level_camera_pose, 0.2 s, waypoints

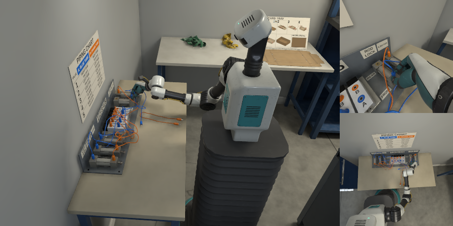R -220 927 1363, -59 79 -16, -35 -8 93, 2, tips 16 34 124, 18 57 125, 7 45 63, -10 43 56, -22 41 51. Base. Camera 1864, 1 61 79, 100 -2 0
R445732591441579484465492593002t500500500i500500500m500500500r500500500l500500500 B500500500

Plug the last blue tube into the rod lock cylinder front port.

R445732591441579484465492593000t500510497i500488496l501500501
